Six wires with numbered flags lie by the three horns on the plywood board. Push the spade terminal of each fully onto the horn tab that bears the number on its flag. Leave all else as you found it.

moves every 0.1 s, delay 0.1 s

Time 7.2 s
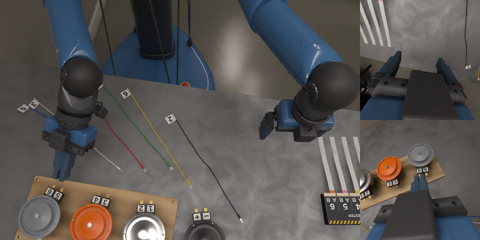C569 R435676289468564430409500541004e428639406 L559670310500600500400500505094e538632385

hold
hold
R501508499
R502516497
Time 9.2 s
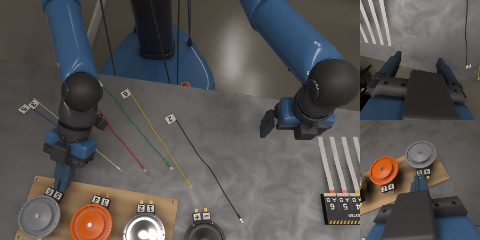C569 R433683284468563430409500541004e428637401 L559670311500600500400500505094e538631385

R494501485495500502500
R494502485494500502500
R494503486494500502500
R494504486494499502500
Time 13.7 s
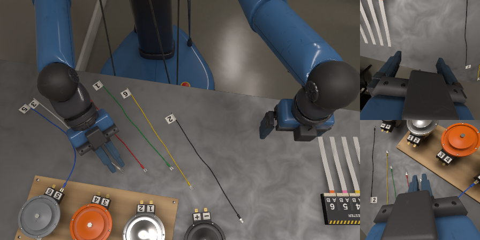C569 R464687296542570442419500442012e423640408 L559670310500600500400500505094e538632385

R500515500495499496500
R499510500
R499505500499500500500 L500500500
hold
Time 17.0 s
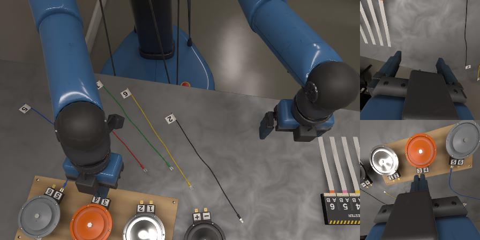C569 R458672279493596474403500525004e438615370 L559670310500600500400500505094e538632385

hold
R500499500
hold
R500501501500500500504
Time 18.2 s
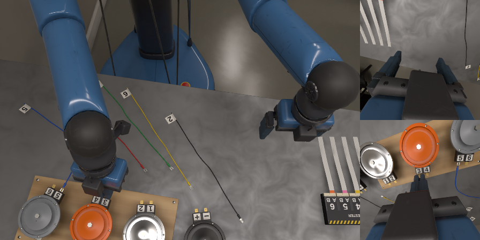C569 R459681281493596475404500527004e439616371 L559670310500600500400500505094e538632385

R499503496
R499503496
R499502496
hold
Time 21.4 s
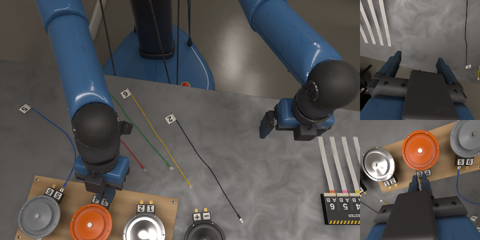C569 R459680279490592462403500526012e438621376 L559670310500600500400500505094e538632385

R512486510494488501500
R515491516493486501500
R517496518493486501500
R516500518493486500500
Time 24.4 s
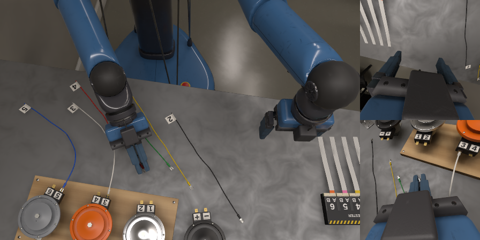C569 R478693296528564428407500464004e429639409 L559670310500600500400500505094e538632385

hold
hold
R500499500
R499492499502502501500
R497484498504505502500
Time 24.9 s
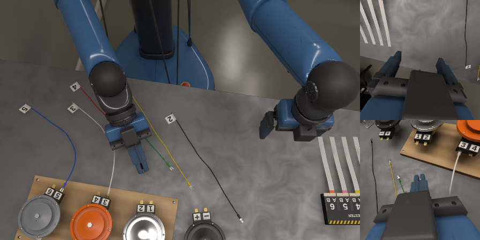C569 R478693296527565429406500465004e429639409 L559670310500600500400500505094e538632385

R495478496507508502500
R493477496510511503500
R490477494511512503500
R488478493511512503500
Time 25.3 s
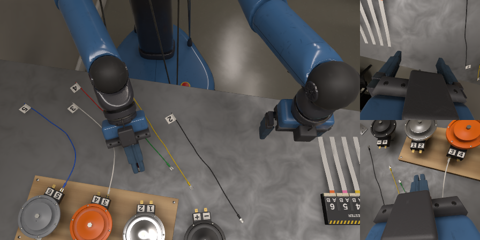C569 R476685295518572433403500475004e431638406 L559670310500600500400500505094e538632385

R485480492512512502500
R483482492512512502500
R481485491511512501500
R480488490511512500500
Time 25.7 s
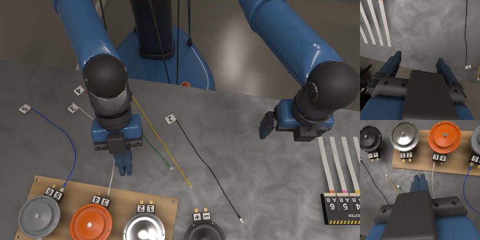C569 R468675291503584446400500495004e435633394 L559670310500600500400500505094e538632385

R478491489512512500500
R478493487512512500500
R479496485512512499500
R480499484511512498500
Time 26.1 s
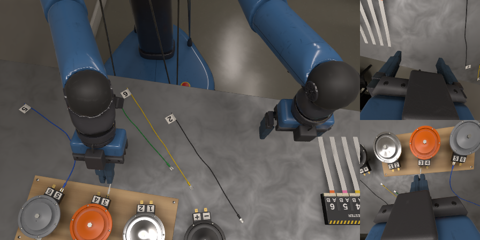C569 R460672287496592460401500512004e436628385 L559670310500600500400500505094e538632385

R485501486509510498500
R491501489506507499500
R496500494503503500500
R499500499501501500500
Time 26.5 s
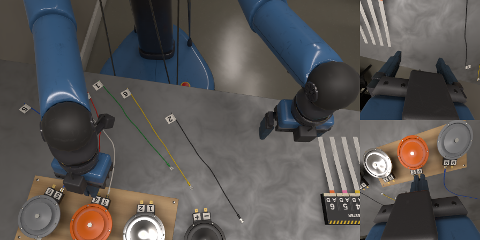C569 R453672280493597475404500527004e436618372 L559670310500600500400500505094e538632385

R500500501
hold
hold
hold
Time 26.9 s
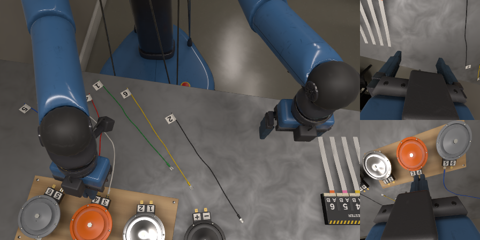C569 R453672280493597475404500527004e436618372 L559670310500600500400500505094e538632385

R503510506498500500504
R506520510497500501500
R504518508
R502511503499500500500
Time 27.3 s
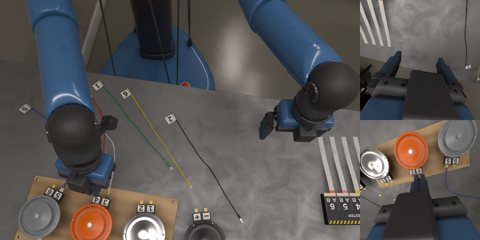C569 R454677282492596473404500527004e436620375 L559670310500600500400500505094e538632385

R500507499
R499504497
R499502496
R499502496
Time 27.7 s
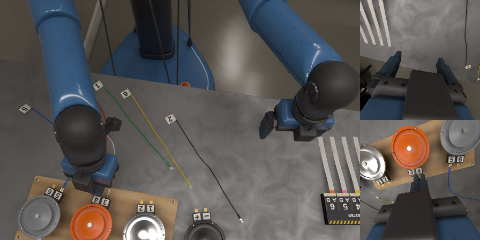C569 R454680282492596472404500527004e436620375 L559670310500600500400500505094e538632385

R499502496
R499502495
R499502496
R499502496
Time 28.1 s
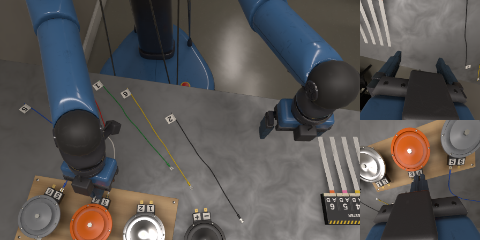C569 R454681281492596473404500527004e436619373 L559670311500600500400500505094e538631385

hold
hold
R498504494498500500500
R498506491
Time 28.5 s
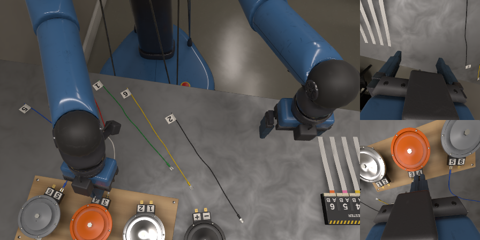C569 R454681281492596473404500527004e436619373 L559670310500600500400500505094e538632385

R497508489496500501500
R497510488495500501500
R497511488495500501500
R496511488495500501500
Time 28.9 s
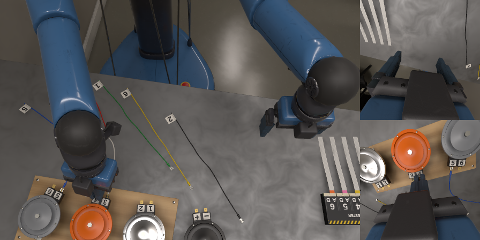C569 R454682281492595471404500527004e436618372 L559669311500600500400500505094e538631385

R496513487493500501500
R496514487493500501500
R496514487493500501500
R497512491495500501500
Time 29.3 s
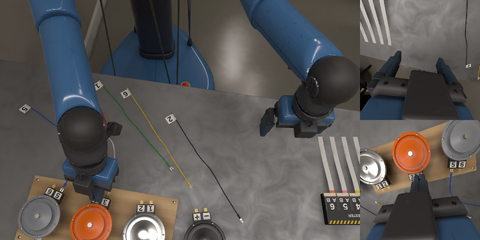C569 R454682279490593465404500527004e436620375 L559669311500600499400500505094e538631385

R498508493496501501500
R499504496
R500501500
R501498503
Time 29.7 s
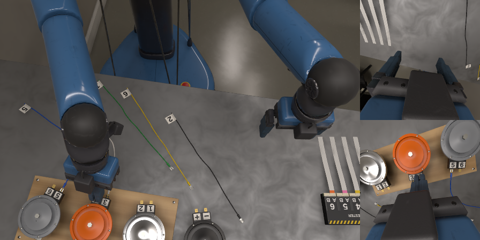C569 R454682279489592462404500527004e436623378 L559670310500600500400500505094e538632384

R501497503
hold
R501498504
hold
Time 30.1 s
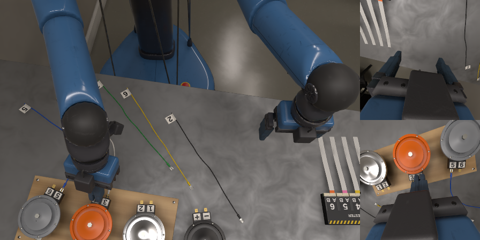C569 R454682279489592461404500527004e436624379 L558670310500600500400500505094e538632384

R501498504
R501498504501500500510
R501498503501500500508
hold
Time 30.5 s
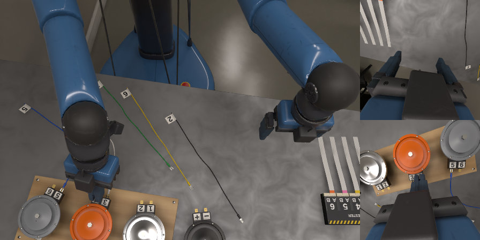C569 R454682280489591461404500528004e436624379 L559670310500600500400500505094e538632385

L500499501
R501497502
R505490498500499500500
R511482496499497500500
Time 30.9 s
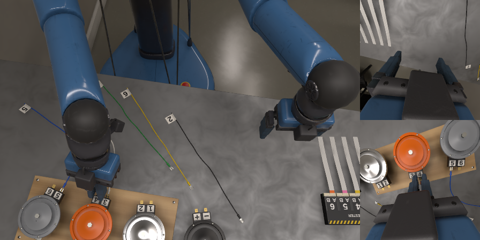C569 R454681281489592461404500527012e436624379 L559670310500600500400500505094e538631385

R524481498497492501500 L500500500
R535484502494487501500
R541488506493485501500
R542493507493485501500
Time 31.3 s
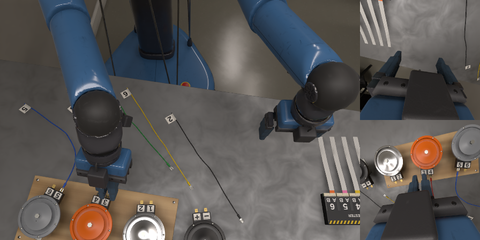C569 R466673280494589454401500513012e440624381 L558670310500600500400500505094e538632385

R543497507494485500500
R543501508494485499500
R542505508493485499500
R541508508493485499500
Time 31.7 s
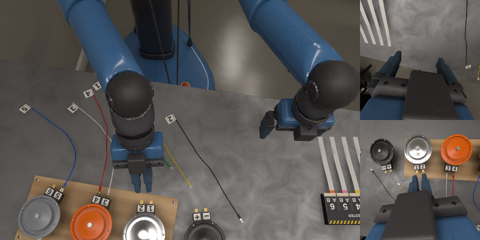C569 R485673283505584446400500490012e445626386 L559670310500600500400500505094e538632385

R540512509494485498500
R537514508494486498500
R529515506495489498500
R519513504496492498500
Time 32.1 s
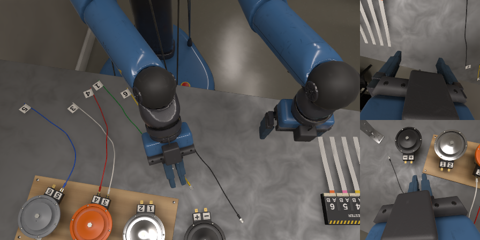C569 R500678286517579441404500471012e447626388 L559670310500600500400500505094e538632385

R509507502498495499500
hold
hold
hold
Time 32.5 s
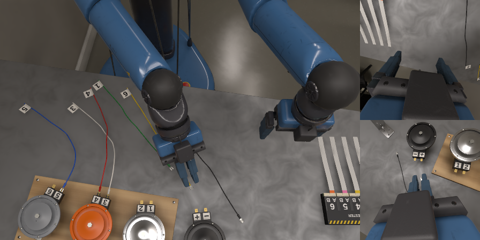C569 R506681287523577440407500464012e448626388 L559670310500600500400500505094e538632385

R501511497495500498500
R502521495490499496500
R501524497489499496500
R501520499491499496500
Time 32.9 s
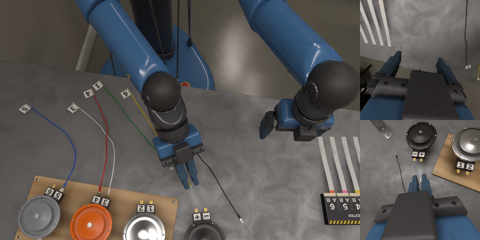C569 R506687285526570433407500463012e447627389 L559670310500600500400500505094e538632385

R500516501495499497500
R500510501
R500505500
hold
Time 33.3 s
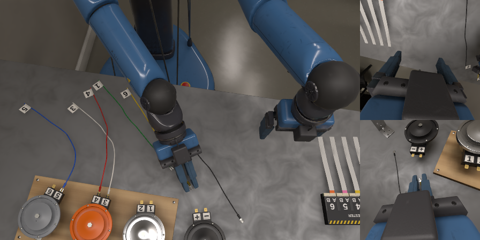C569 R506693285529564429407500462012e448627389 L559670310500600500400500505094e538632385

hold
R500501500500500500497
hold
hold
R500501500500500500497
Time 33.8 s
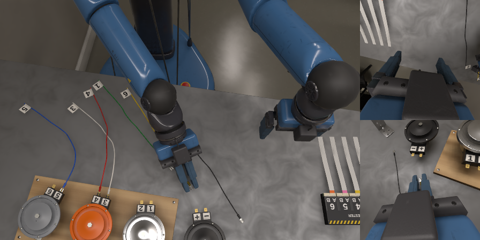C569 R506693285529564429407500462008e448626389 L558670310500600500400500505094e538632385

hold
L500500500
R500499501
R496489501500501500500
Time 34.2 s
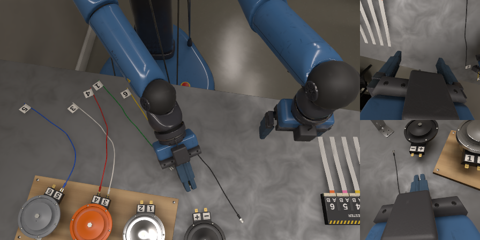C569 R506693285529564429407500462004e448627389 L559670310500600500400500505094e538632385

R491477500500503500500
R480469502500507500500
R471465504500512500500
R463467505500514500500
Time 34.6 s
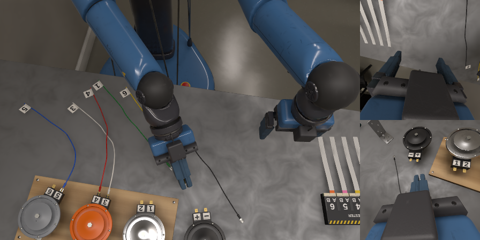C569 R502684286525564428406500467004e444630394 L559670310500600500400500505094e538632385

R458472505500514500500
R454479506500514500500
R452484506500514501500
R451488506499515501500
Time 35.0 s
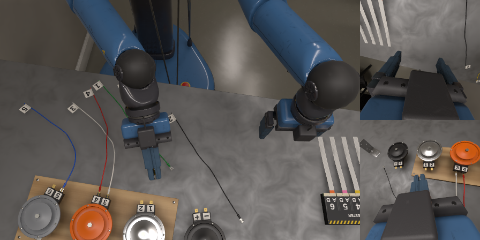C569 R481671289508565424401501490004e435637403 L558670310500600500400500505094e538632385

R450491505499515501500
R450494505500514500500
R449497505500514500500
R449501505500515500500 L500500500
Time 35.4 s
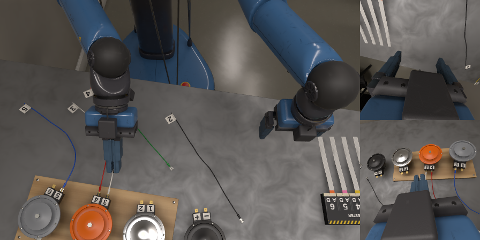C569 R462668291494564424400500508004e431639407 L558670310500600500400500505094e538632385

R449504503500515501500
R450509501500514501500
R454513499500513500500
R467516496500511500500
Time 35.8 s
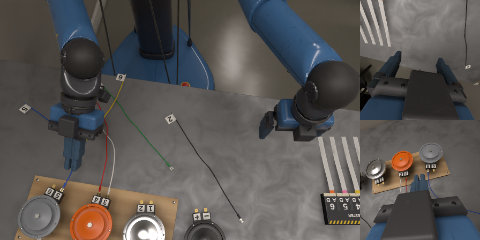C569 R440670293478564427404500529004e426640411 L558670310500600500400500505094e538632385

R480516494500508500500
R491509496
R498503499500501500500
hold
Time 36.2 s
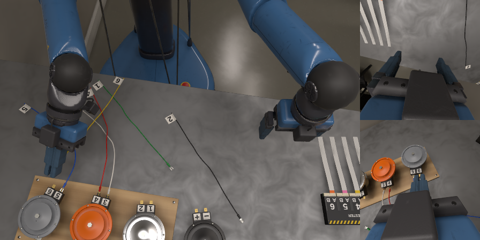C569 R430676291469565430409500541004e425640409 L558670310500600500400500505094e538632385

hold
hold
hold
R501508499500500500504
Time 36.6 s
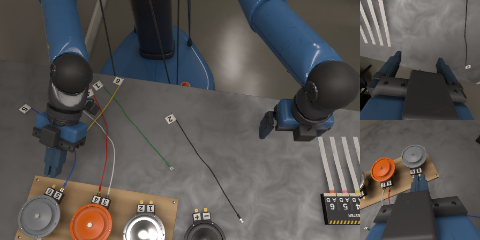C569 R430676291469565430409500541004e425640409 L558670310500600500400500505094e538632385

R502515497
R500514496
R499509496
R498505496
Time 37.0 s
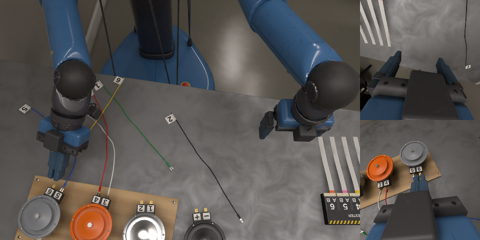C569 R430681290469565430409500541004e426639407 L558670310500600500400500505094e538632385

R498502496
R498500496
R498499496
R498499495
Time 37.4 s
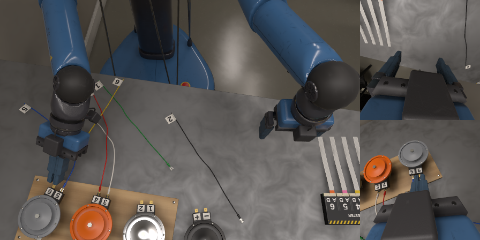C569 R429682288469565430409500541004e426639406 L558670310500600500400500505094e538632385

R498499494
hold
R498500496
hold
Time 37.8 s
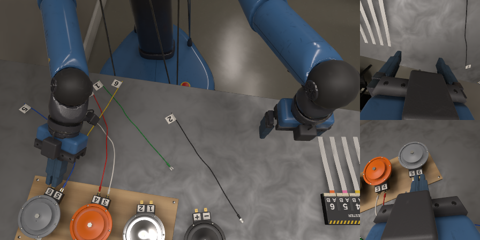C569 R429682287469565431409500541004e426638405 L559670310500600500400500505094e538632385

hold
R497500493498500501500
R496500490
R495500488497500502500
R494501487495500502500
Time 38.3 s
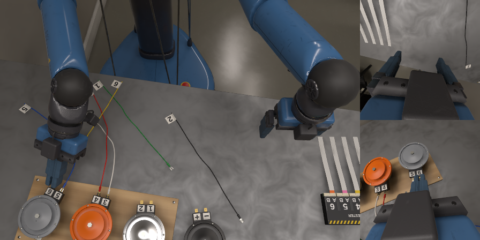C569 R429682287468565430409499541004e426638404 L559670311500600500400500505094e538632385

R494501486494500502500
R494501485495500502500 L499501497
R494502486495500502500
R494503486494500502500
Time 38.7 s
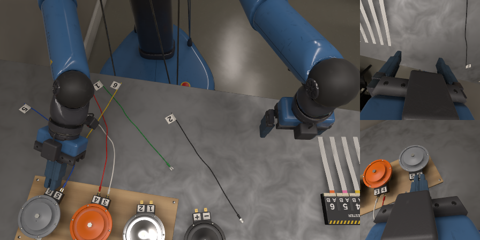C569 R428682285467560427409500541004e426638404 L559670311500600500400500505094e538631385

R494503486494500502500
R494503487494500502500
R496502490
R498501495
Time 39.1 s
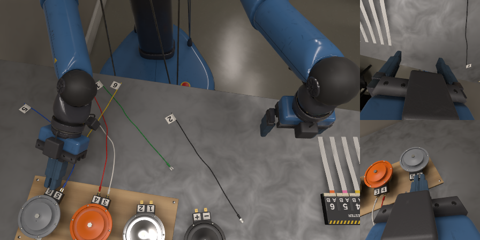C569 R428682285466556424409500541004e426639405 L559670311500600500400500505094e538632385

R499500500
R501500503
R501500503 L500500500
R501500504 L500499502
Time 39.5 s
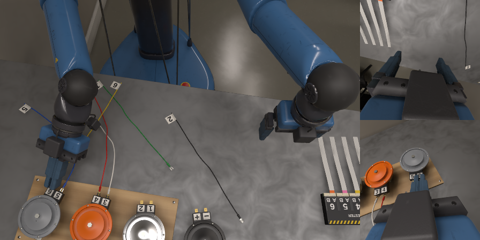C569 R428682285466554423409500541004e426639407 L558670310500600500400500505094e538632384

hold
hold
R502500504501500500510 L497499493497497500460
R502498505501500500508 L492499484493494500460
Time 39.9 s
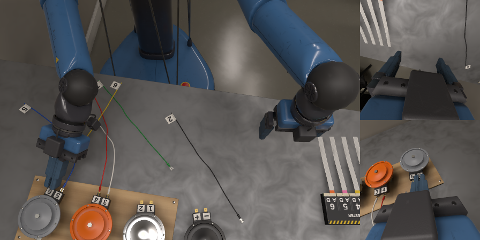C569 R428682285466554423409500541004e426639407 L558670309500600498400500503094e538632384

R502491507502498499500 L487499478490492500460
R500482510503496499500 L485499474488491499500
R496478514506492498500 L484500471486490499460
R493479518508489498500 L484501470486490499460
